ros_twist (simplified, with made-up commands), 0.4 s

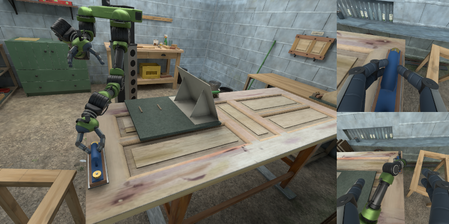R 499 467 1157, 32 75 -57, 92 -39 0, 124, tips 0 -71 146, 12 70 147, -12 70 146. L 678 746 885, 33 78 -54, 91 -40 -3, 18, tips 0 16 142, 12 -17 145, -12 -21 146. Base. Camera 905 1234 1373, -73 -46 -51, -58 81 10

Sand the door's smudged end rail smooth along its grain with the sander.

right_twist: {linear: {x: -0.001, y: -0.001, z: 0.001}, angular: {x: 0.00, y: 0.00, z: 0.00}}
right_gripper: {position: 0.124}
right_thumb: {thumb_x: 0.000, thumb_y: 0.000, thumb_z: 0.000}
right_index: {index_x: 0.000, index_y: 0.000, index_z: 0.000}
right_middle: {middle_x: 0.000, middle_y: 0.000, middle_z: 0.000}
left_twist: {linear: {x: 0.024, y: 0.032, z: 0.000}, angular: {x: 0.00, y: 0.00, z: 0.02}}
left_gripper: {position: 0.003}
left_thumb: {thumb_x: 0.000, thumb_y: 0.000, thumb_z: 0.000}
left_index: {index_x: 0.000, index_y: 0.000, index_z: 0.000}
left_middle: {middle_x: 0.000, middle_y: 0.000, middle_z: 0.000}
cmd_vel: {linear: {x: 0.000, y: 0.000}, angular: {z: 0.000}}
